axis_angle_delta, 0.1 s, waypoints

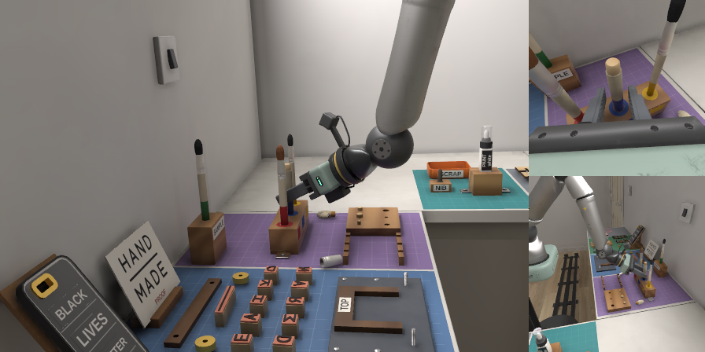R 597 -243 84, 82 -32 -47, -36 -93 0, 32. Base. Camera 442 718 374, 20 -95 -25, -98 -19 -7

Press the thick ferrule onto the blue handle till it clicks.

position: 0.0 0.0 0.1; rotation: -0.98 0.13 -0.16 0.2
base: 0.0 0.0 0.0
